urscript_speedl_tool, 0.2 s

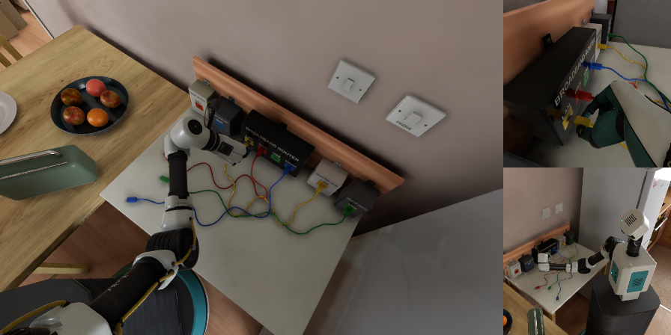R 24 730 405, 33 81 48, 82 0 -57, 4, tips 16 33 125, 16 60 126, 7 45 66, -10 42 58, -22 41 53. Base. Camera 787, 6 91 41, 100 -7 0

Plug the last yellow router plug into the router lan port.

speedl(in_tool([0.023, -0.001, 0.011, 0.00, 0.00, 0.00]), a=5)
rq_move(255)
set_thumb([0.000, 0.000, 0.000])
set_index([0.000, 0.000, 0.000])
set_middle([0.000, 0.000, 0.000])
set_ring([0.000, 0.000, 0.000])
set_little([0.000, 0.000, 0.000])
set_base([0.000, 0.000, 0.00])
